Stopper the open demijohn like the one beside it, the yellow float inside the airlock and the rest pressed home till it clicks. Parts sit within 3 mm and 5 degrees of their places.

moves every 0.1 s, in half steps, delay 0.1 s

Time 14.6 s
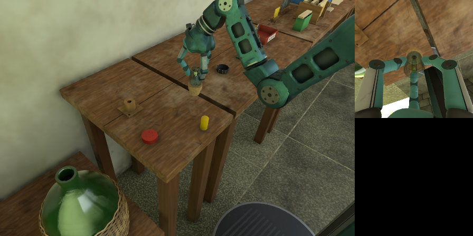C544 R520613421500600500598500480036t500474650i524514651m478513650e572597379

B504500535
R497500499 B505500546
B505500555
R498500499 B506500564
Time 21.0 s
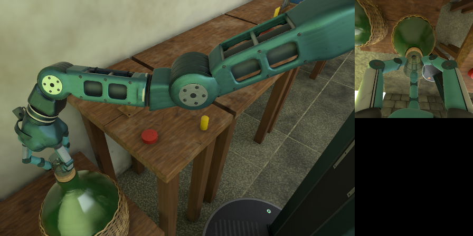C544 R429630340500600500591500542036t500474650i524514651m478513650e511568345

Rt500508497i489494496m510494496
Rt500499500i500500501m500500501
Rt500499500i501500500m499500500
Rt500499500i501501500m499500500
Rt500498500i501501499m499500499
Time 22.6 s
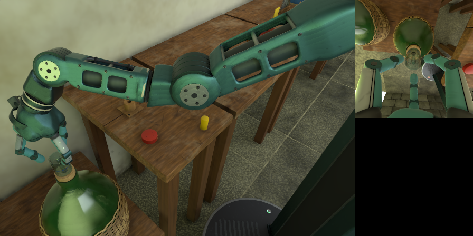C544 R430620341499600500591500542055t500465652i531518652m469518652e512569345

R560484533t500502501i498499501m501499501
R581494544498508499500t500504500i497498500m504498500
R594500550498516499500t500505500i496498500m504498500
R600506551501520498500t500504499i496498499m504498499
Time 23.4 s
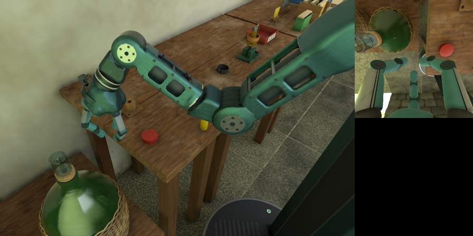C544 R466619360499600500597501523032t500475651i521512650m479512650e540594351

R599508553501520498500
R599508553501522498500
R599508553501522498500
R597508552499520497500
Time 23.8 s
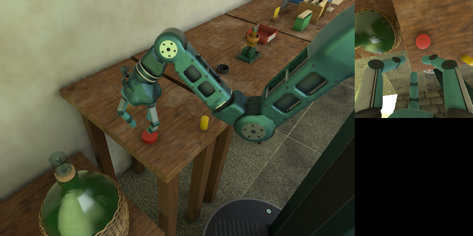C544 R486621371499600500600501508044t500469652i526515652m474515652e555601352

R597508552499520497500
R599508553501520498500
R599508553501520498500
R597510552501520498500
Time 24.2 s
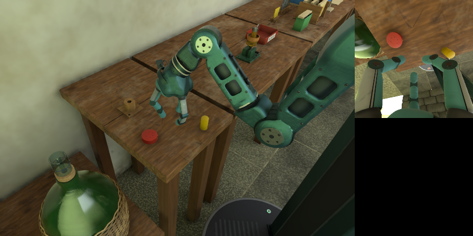C544 R507622382499600500600501493044t500469652i526515652m474515652e568605351

R595512551501516498500
R586516546501510498500
R572520539
R547526526
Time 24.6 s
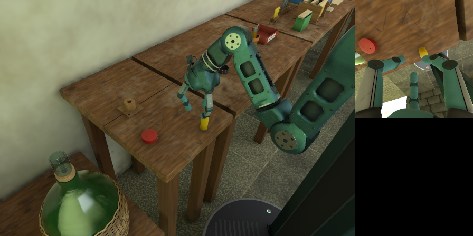C544 R525625392499600500599501485044t500469652i526515652m474515652e577606348

R523530512
R505522503
R500512500
hold
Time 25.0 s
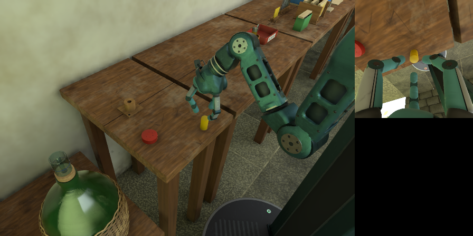C544 R528630393500600500599500485044t500469652i526515652m474515652e579606345

R500502500
hold
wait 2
R500518500t500505500i497498500m504498500
R500536500t500503499i496498499m504498499
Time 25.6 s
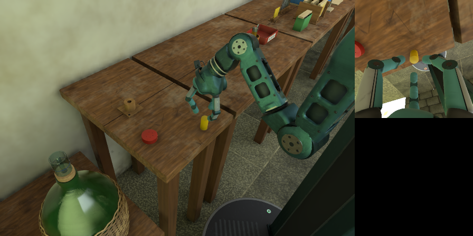C544 R528630393500600500599500485044t500469652i526515652m474515652e580606345

R503540499t500501500i499499500m501499500
R501530498t500501500i499499500m501499500
R500516500t500504499i495497498m505497498
Rt500499500i499500500m500500501
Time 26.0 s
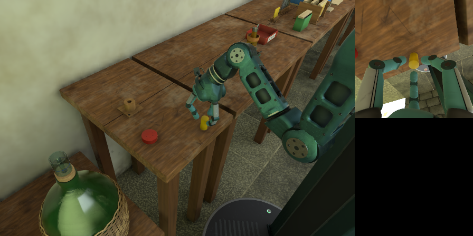C544 R528637393500600500599500485038t500472652i524514652m476514652e582607342

Rt500503499i496497499m504498499
Rt500500501i501500501m499500501
Rt500507501i498499501m503498501
Rt500508501i498499501m503498501
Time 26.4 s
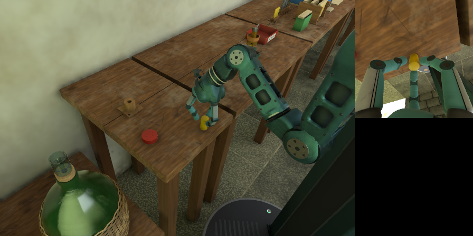C544 R528638393500600500599500485033t500474652i521512652m479512652e582607342

Rt500504500i497498500
Rt500504500i496498500m505497500
Ri496498500
Rt500503499i498499499m503498498
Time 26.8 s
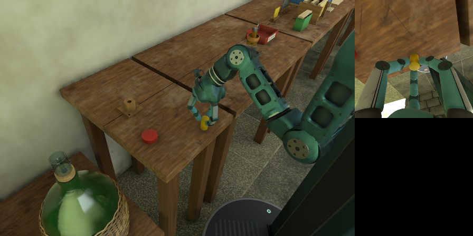C544 R528638393500600500599500485023t500481653i518510652m483510653e582607342

Rt500505497i494497497m507496496
Rt500508496i490494495m510494494
Ri490494495
hold
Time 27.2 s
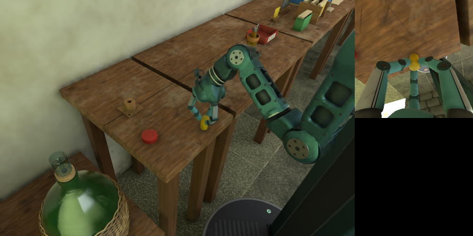C544 R528638393500600500599500485020t500483651i516510652m484509652e582607342

hold
R498476499
R491450495
R471432485500496500500
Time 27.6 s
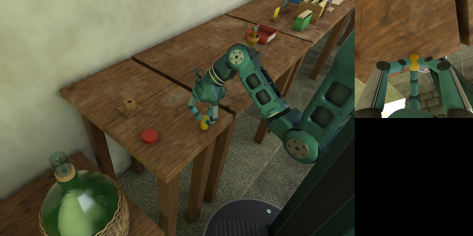C544 R528634393500600500599500485020t500483651i516509651m484509652e581607344

R450428475500490500500
R427438463500486500500
R412454453498482499500
R403470448498482499500
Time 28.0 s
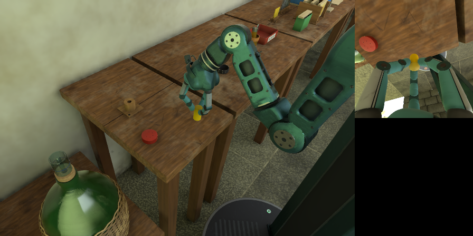C544 R516621387500600501600500493020t500483651i516509651m484509652e570605352

R401476447499480502500
R401480447499480502500
R401480447499482502500
R400482449499482502500
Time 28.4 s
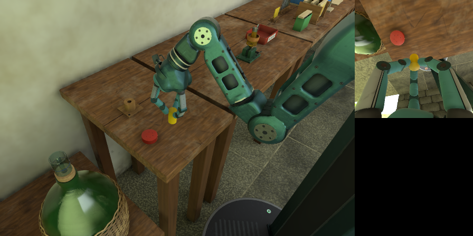C544 R496616376500600500600500507020t500483651i516509651m484509652e556601354

R400482449499480502500
R401480447500480500500
R401480447499482502500
R403480448499482502500
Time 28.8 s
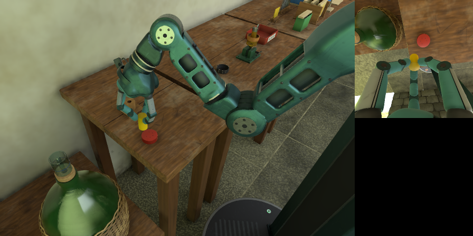C544 R475612365501600500598499521020t500483651i516509651m484509652e540594353

R403480448499480502500
R401480447499480502500
R400482449499482502500
R400482449499482502500
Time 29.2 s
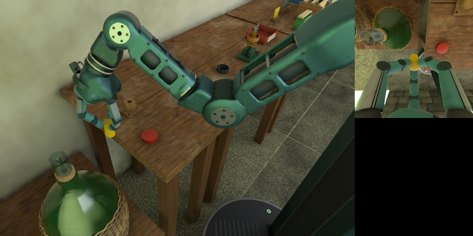C544 R454608354501600500594499534020t500483651i516509651m484509652e524583350

R402484450501484503500
R407490453501490503500
R420498459
R447510473
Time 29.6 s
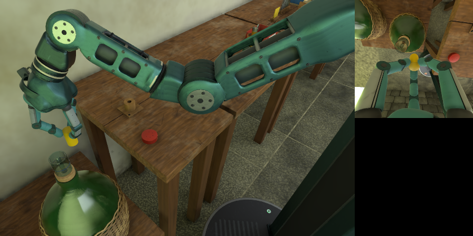C544 R435606344501600500591499543020t500483651i516509651m484509652e511568346

R471518487
R488518496
R497510501
R501506503
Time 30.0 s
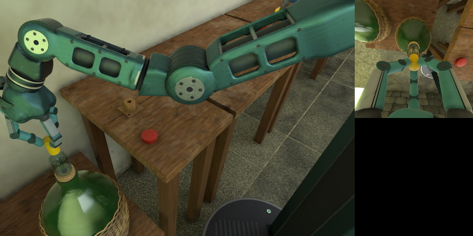C544 R429608341500600500591500542020t500483651i516509651m484509652e509565345

hold
hold
hold
R498518499
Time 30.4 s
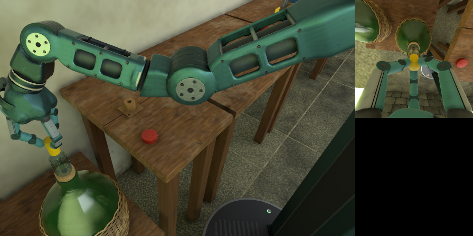C544 R429609341500600500591500542020t500483651i516509651m484509652e510566345

R498538499
R500550500
R499548502
R499538502
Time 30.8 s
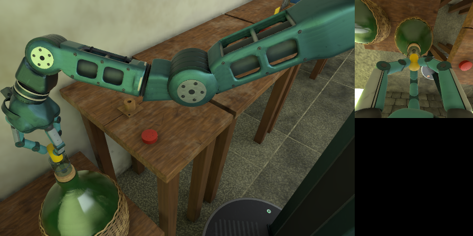C544 R429618341500600500591500542020t500483651i516509651m484509652e510567345

R500526500
R500514500
hold
hold
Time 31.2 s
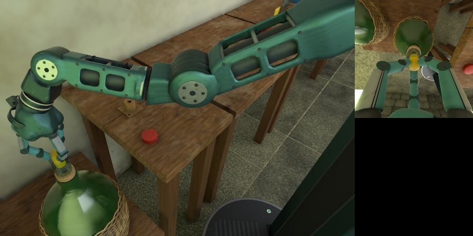C544 R429622341500600500591500542020t500483651i516509651m484509652e511567345

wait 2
Rt500505498i493496496m506496497
Rt500502499i497499499m502499499
Rt500499500i501500500m499500500
Rt500499500i501501500m499501500
Rt500498500i502501500m499501500
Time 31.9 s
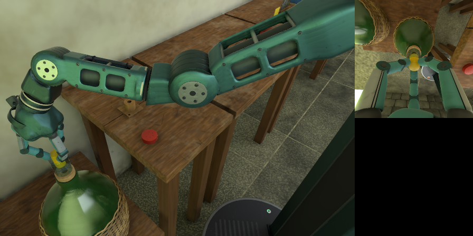C544 R429622341500600500591500542022t500482652i517510652m483510652e511567345

Rt500498500i502501500m498501500
Rt500497500i502501500m498501500
Rt500497500m498501500
Rt500497500i502501500m498501500
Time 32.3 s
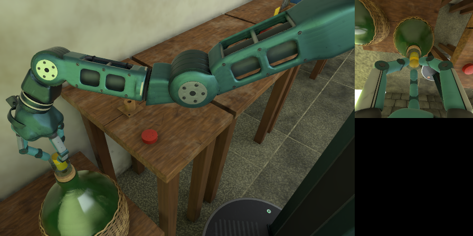C544 R429622341500600500591500542027t500479652i519511652m481511652e511567345

Rt500497500
Ri501501501
Rt500499501m499501501
hold
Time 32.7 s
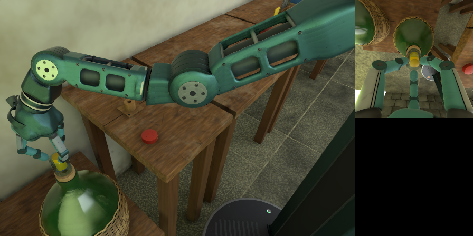C544 R429622341500600500591500542031t500476652i521512652m480512652e511567345

hold
hold
R505486503t500498500i502501500m498501500
R513474509t500492500i507504500m493504500
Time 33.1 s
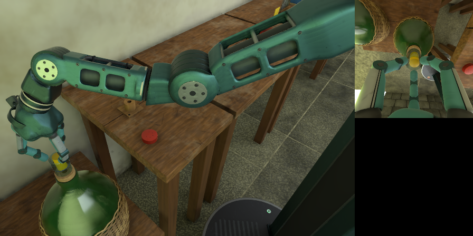C544 R429621341500600500591500542032t500476653i521512653m479512653e511568345

R536478527t500487500i512507500m489506500
R561492542t500483500i515509500m485508500
R579506556t500487500i512507500
R587514562
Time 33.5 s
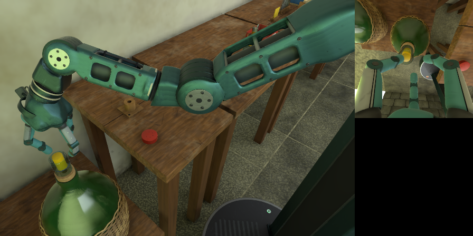C544 R437618347499600500591501542061t500461653i533519653m467519653e519578349

R590518566498502499500
R591520564
R591522564501502498500
R590524566
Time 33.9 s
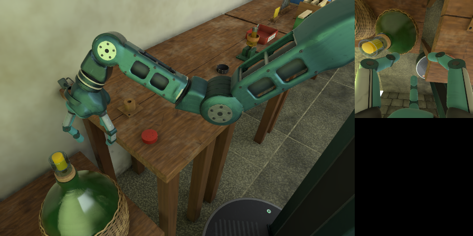C544 R456621361499600500591501541071t500456653i538522653m462522653e534590354

R588524565
R587528562
R580536559
R569546551499502497500
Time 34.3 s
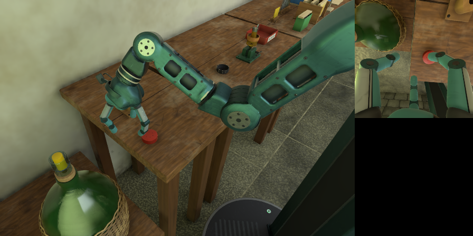C544 R475627374499600500591501541071t500456653i538522653m462522653e548598357

R544550532
R521548515
R507532504
R500514500
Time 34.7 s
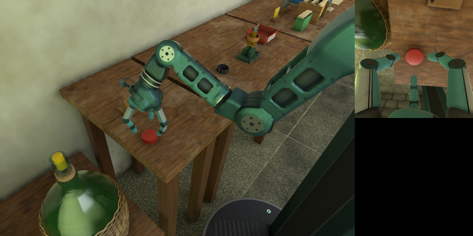C544 R483637380500600499592500540071t500456653i538522653m462522653e554600357

R500504500
R500502500
hold
hold
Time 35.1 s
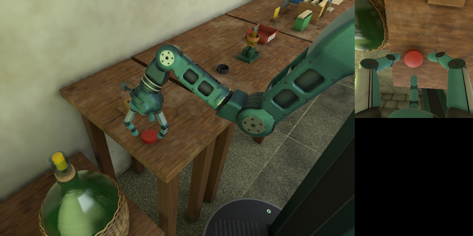C544 R483638380500600500592500540071t500456653i538522653m462522653e554600357

R498520499t500501499i499499499m502499499
R498538499t500511498i487492497m514492497
R499542497t500503500i498499500m502499500
R498530499t500509499i490494498m510494498
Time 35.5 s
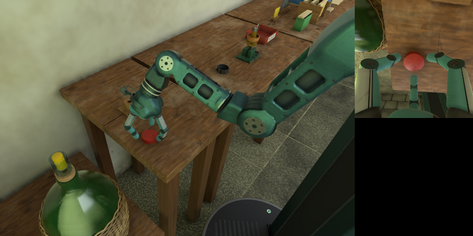C544 R483644380500600500592500540056t500462652i531518651m470517651e555601356

R500516500t500498501i503502501m496502501
hold
hold
Rt500503500i498499501m502499501
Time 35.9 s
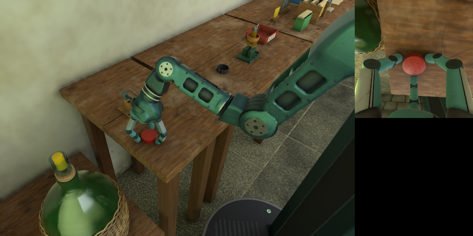C544 R483646380500600500592500540060t500461653i533519652m467519652e556601356

Rt500505500i494497500m504498500
Rt500505500i495497500
Rt500505500i496497500m505497500
Rt500505500i496498500
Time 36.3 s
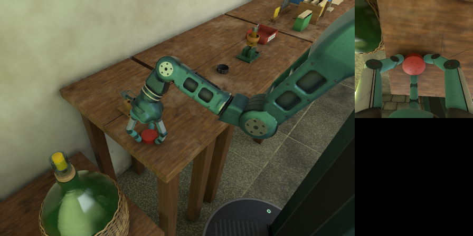C544 R483646380500600500592500540051t500466653i529517652m471517652e556601356

Rt500501500i499500500m501500500
Rt500515495i481489492m518489492
Rt500528486i466480479m534480479
Rt500534482i460477472m540477472
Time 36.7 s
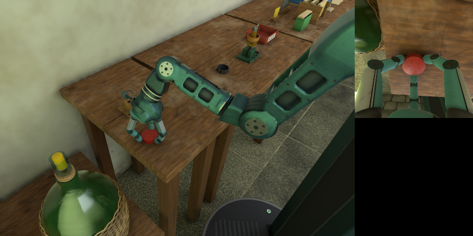C544 R483646380500600500592500540045t500469652i526515652m473516652e556601356

Rt500532483i462478474m538478474
Rm539478474
Rt500532483m539477473
Rt500533483i462478474m540477472
R500496500t500533482i461478472m541476471
R498478499
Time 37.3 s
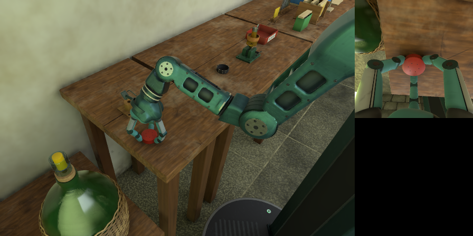C544 R483646380500600500592500540044t500470651i526515651m473516651e556601356

R495456497
R480436486
R464428473500498500500t500534482i460477472m542476470
R446430461
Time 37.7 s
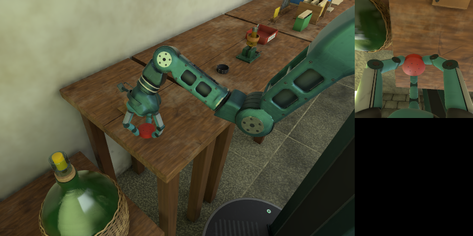C544 R479634377500600500591500541044t500470651i526515651m473516651e551599357

R432442452
R424454446
R422464442
R420470441
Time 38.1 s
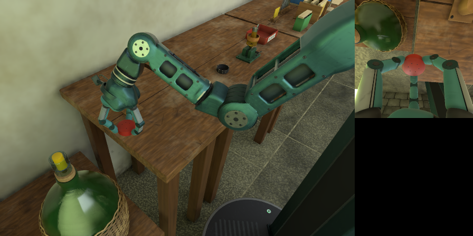C544 R464624366500600500591500541044t500470651i526515651m473516651e538592355

R418470440500498500500
R418470440
R418470440
R420472441
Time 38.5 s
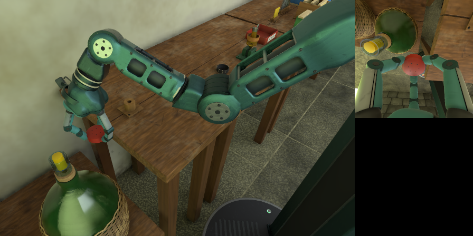C544 R447618354501600500591499542044t500470651i526515651m473516651e524582351

R422476442
R428482448
R439490456
R461504471501498503500
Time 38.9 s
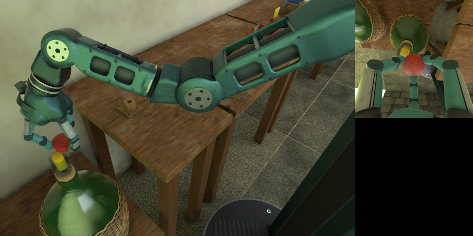C544 R432614343501600500591499542044t500470651i526515651m473516651e512569346

R480516486
R493518496499500502500
R498510499
hold
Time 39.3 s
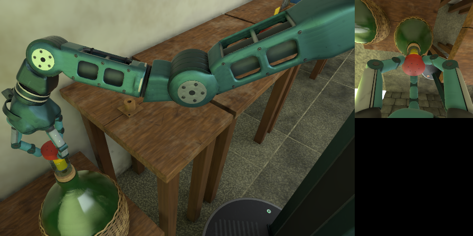C544 R429616341500600500591500542044t500470651i526515651m473516651e510567345

R500502500
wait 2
Ri460478472m541476470
hold
R500502500
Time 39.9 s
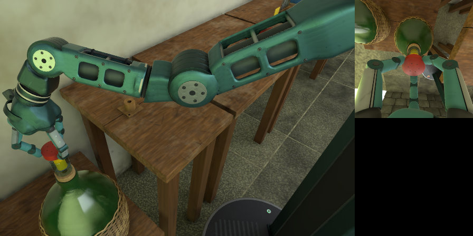C544 R429617341500600500591500542044t500470651i526515651m473516651e511567345

R500514500
R499526502
R499530502
R500528500
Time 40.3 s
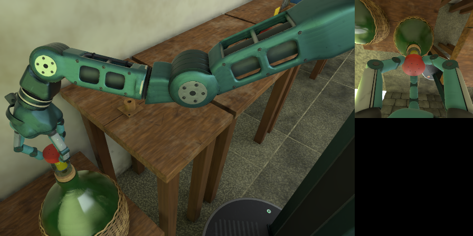C544 R429621341500600500591500542044t500470651i526515651m473516651e511567345

R503530499
R503530499501500498500i460478473m541475470
R502534501i460478472
R502542501500500496500t500534481i459478471m542475469
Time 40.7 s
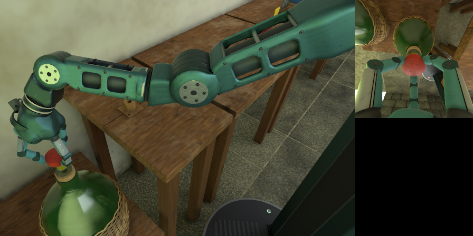C544 R429624341499600500591501542044t500470651i526515651m473516651e510566345

R504544502
Rt500536480i458476469m543475468
R502540501
Ri458476469
hold
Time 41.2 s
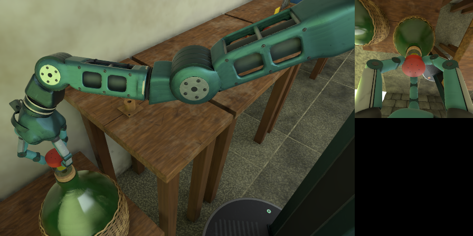C544 R429625341499600500591501542044t500470651i525515650m473516651e510566345

R502536501
R502520501502500496500
R500504500501500498500
R500498500500500500500
R500494500
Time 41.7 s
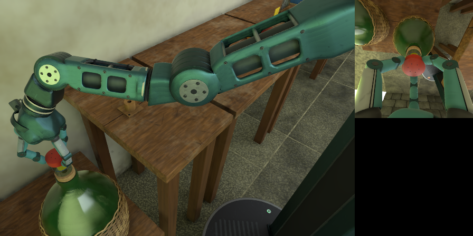C544 R429624341500600500591500542044t500470651i525515650m473516651e511568345

hold
hold
Rt500529487i466480479m535480479
Rt500510496i487492495m513492495
Rt500499500i500500501m500500501
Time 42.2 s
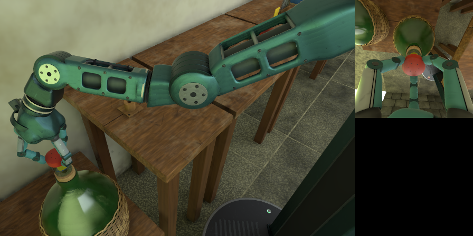C544 R429624341500600500591500542045t500469651i526515651m473516651e511568345

Rt500499500i501500500m499500500
Rt500499500i501501500m499501500
Rt500498500i501501499m499500499
Ri501501499m499501499
Rt500498500
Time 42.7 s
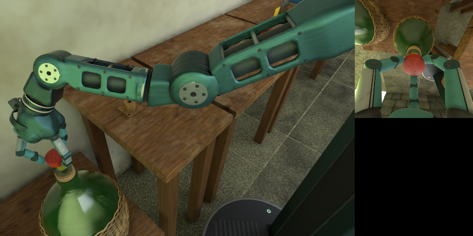C544 R429623341499600500591501542052t500465651i529517651m469518651e511568345

Rt500500499
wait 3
R500482500t500494501i507504501m495503501
R502460501t500487502i512507501m489506501
R504436500t500482502i516509501m485508501
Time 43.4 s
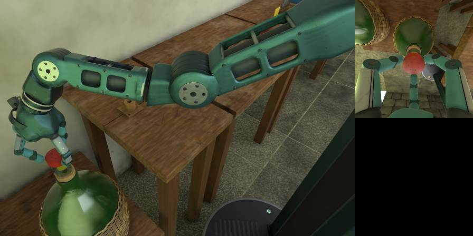C544 R429619341499600500591501542062t500461651i534519652m466520652e511568345

R513428500
R531430500
R545444500
R545460500
